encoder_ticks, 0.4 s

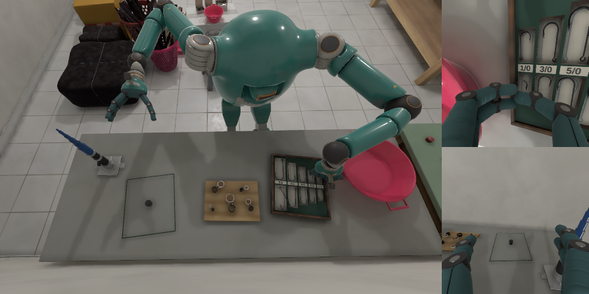R joints -56 27 66 144 156 -14 8, 266 -501 985, 99 -6 -14, -4 -99 12, 126, tips 0 -75 146, 12 74 147, -12 74 147. L joints 98 62 -68 110 75 -102 144, 501 218 783, 6 29 -96, -26 -92 -29, 0, tips 0 7 129, 12 -6 130, -12 -6 130. Torso joints 355. Base. Camera 700 -221 1567, -43 4 -90, 10 99 -1
1408,2359,2798,3684,3826,1894,2139,126,0,-75,146,12,74,147,-12,74,147,3162,2750,1280,3296,2906,883,3684,0,0,7,129,12,-6,130,-12,-6,130,355,0,0,2048

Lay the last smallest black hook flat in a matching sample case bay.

1408,2359,2798,3683,3826,1893,2139,126,0,-75,146,12,74,147,-12,74,147,3150,2741,1276,3295,2888,888,3721,0,0,5,127,12,-4,129,-12,-4,129,355,0,0,2048
